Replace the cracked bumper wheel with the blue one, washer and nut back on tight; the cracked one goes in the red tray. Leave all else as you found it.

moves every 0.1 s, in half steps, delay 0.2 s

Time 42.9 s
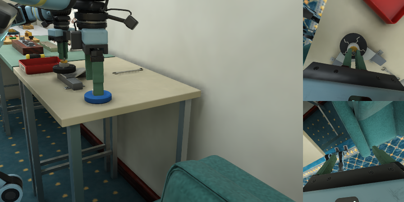C520 R471552413500600500533500406110e421495355 L408572574499600500545500589012e350530622

L506500499501384497500e500496500
L506500499501384497500
L507500501501384497500
L507500501501384497500e502496499
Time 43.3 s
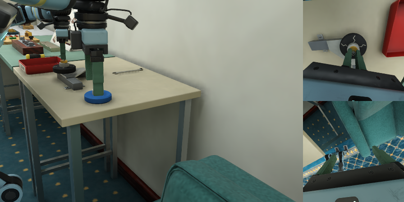C520 R471552413500600500533500406110e421495355 L408572574499600500460500592012e350529622

L507498501501384497500
L507496501502384499500
Re498500501 L505494502502384499500e502492499
L505494502504390498500
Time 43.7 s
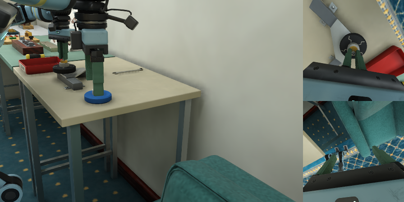C520 R471553413500600500533500406110e421495355 L408572574499600499404500529012e350529622

L503496503502432499500
hold
hold
L503500501501500497500
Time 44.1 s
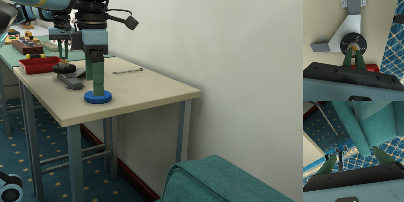C520 R471553413500600500533500406110e421495355 L409571574499600500406499467012e350528622

hold
hold
L506482513
L509470531
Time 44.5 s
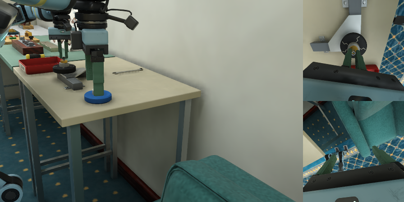C520 R471553413500600500533500406110e421495355 L409571574500600500406500466012e350528622

L515478561
L521492589
L523500603
L523504605
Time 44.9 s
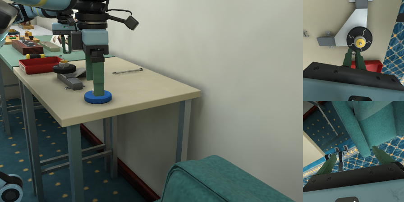C520 R471553413500600500533500406110e421495355 L412567586500600499406500467012e345528622

L521520595
L519540579
L511562550
L504576520
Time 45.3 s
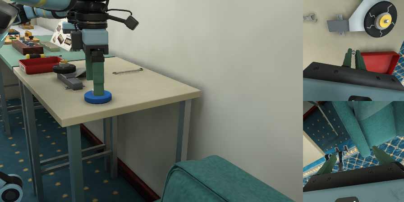C520 R472553413500600500533500406110e421495355 L416570605500600499406500467012e342530622

L502580504e492512501
L499578498e496510500
L499562498e500508500
L499548498
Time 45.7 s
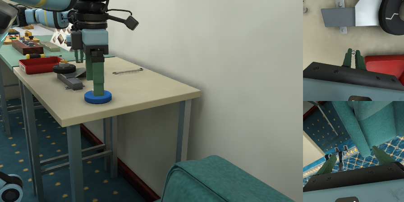C520 R472553413500600500533500406110e421495355 L417586610500600500406500467012e341533622

L500526500
L500512500
L500504500
hold
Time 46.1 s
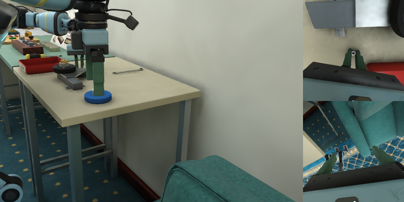C520 R472553413500600500533500406110e421495355 L417595610500600500406500467012e341535622

hold
L500502500500500500512
hold
L500502500
hold
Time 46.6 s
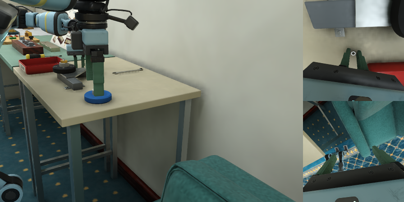C520 R472553413500600500533500406110e421495355 L417595610501600500406501467024e341535622

L500490500
L500470500
L500446500
L500426500
L501418497
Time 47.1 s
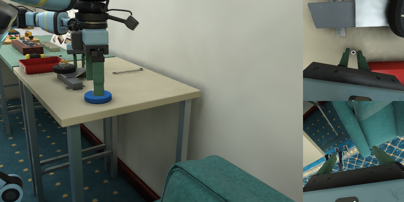C520 R472553413500600500533500406110e421495355 L417592610501600500406501467024e341534622

L499416492
L494428470501500502520
L487444440
L482466416
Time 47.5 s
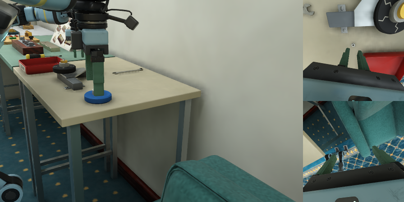C520 R472553413500600500533500406110e421495355 L416573608501600500406501467024e342530622

L479488405e514488498
Re501506497 L477498401e519486498
L477500401
L482510416498500501500
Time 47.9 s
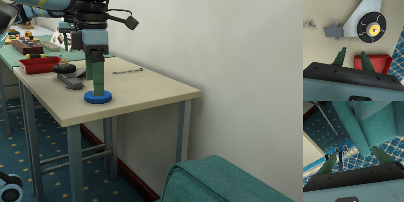C520 R471553413500600500533500406110e421495355 L413566592500600501406500467044e344529622

L489520450
L494522476
L499514492
hold
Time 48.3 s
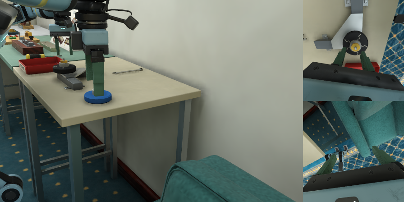C520 R472553413500600500533500406110e421496355 L409568575500600501406501467044e350527622

L500500500
hold
L500504500
L500514500
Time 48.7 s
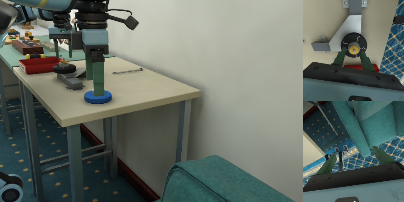C520 R472553413500600500533500406110e421496355 L409570574500600500406500467044e350528622

L500522500
L500522500
L500516500
L500510500
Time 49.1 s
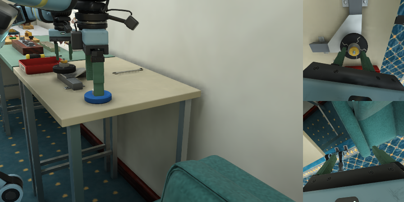C520 R472553413500600500533500406110e421496355 L409574574500600500406500467044e350529622

L500506500500500500460
L500502500500500500460
L500500500500500500460
L503498501500500500471
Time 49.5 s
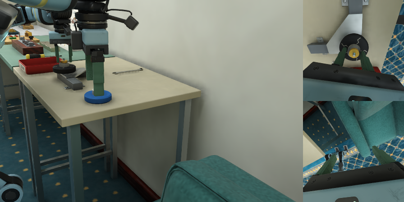C520 R472553413500600500533500406110e421496355 L409576574500600500406500467035e350529622

hold
hold
L503486501
L503464501
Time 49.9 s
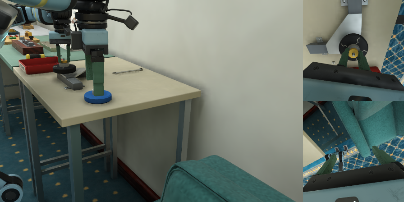C520 R471553413500600500533500406110e421496355 L409576574499600500406499467027e350530622

L521456498
L551462491
L581478485e579478486
L604492479e597482478
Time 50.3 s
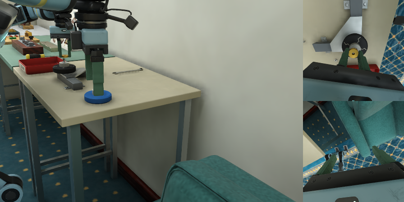C520 R471552413500600500533500406110e421496355 L412569573500600500406500467027e352528622

L612504478e602488469
L608518478e592496467
L584538483
L548566490
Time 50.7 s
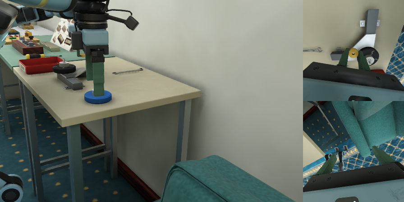C520 R472553413500600500533500406110e421496355 L434568569499600500406499467027e372524617

L520584496
L504590498
L497580499
L498560501
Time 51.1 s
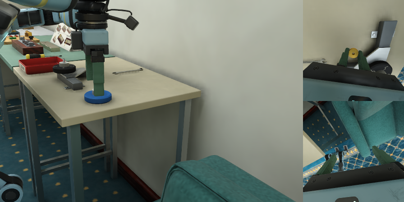C520 R472553413500600500533500406110e421496355 L444582567499600500406499467027e382529613

L500540500
L500522500
L500508500
hold
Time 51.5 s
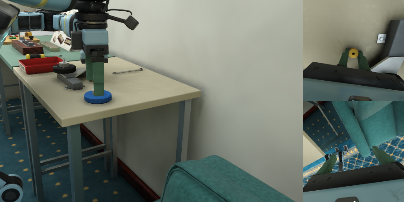C520 R472553413500600500533500406110e421496355 L443595567500600500406500467027e382535613

L500502500500500500500
hold
hold
L500502500500500500515
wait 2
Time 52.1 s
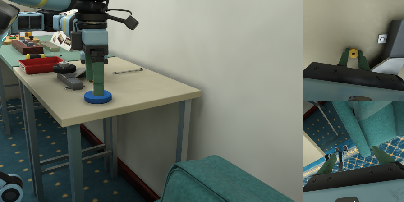C520 R471553413500600500533500406110e421496355 L443595567500600500406500467028e382536613

hold
L500488500
L501462502
L501434502e496464502
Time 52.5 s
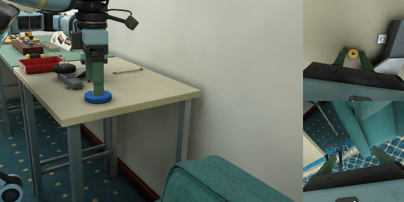C520 R471553413500600500533500406110e421496355 L443595567500600500406500467042e382536613

L500412500
L490406502
L470410506505500502500
L438432513509500505516
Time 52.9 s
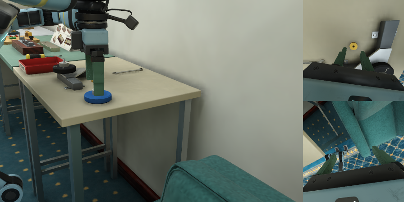C520 R472553413500600500533500406110e421496355 L443579567500600500406500467042e382529613

L404462519513500505500
L386488523516500506500
L378496524516500506500e421494523
L400510521513500505500
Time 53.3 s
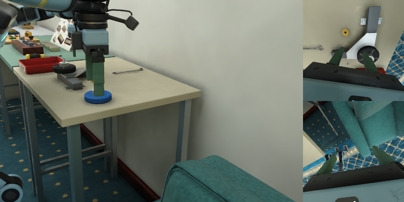C520 R472553413500600500533500406110e421496355 L427567570498600508406500467058e374523616

L440530513508500503500
L474534505
L492518501501500502500
L497504499501500502500
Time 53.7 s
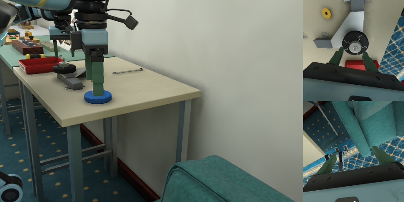C520 R471553413500600500533500406110e421496355 L409570574495599516406501467058e360524620

L500500500
hold
L500508500
L500522500
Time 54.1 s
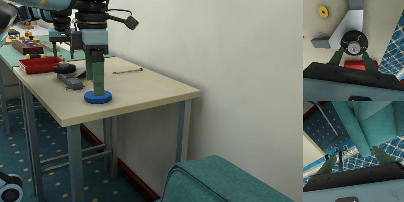C520 R471553413500600500533500406110e421496355 L409572574494598516406500467058e359525621

L500530500
L499530498
L499524498
L500514500
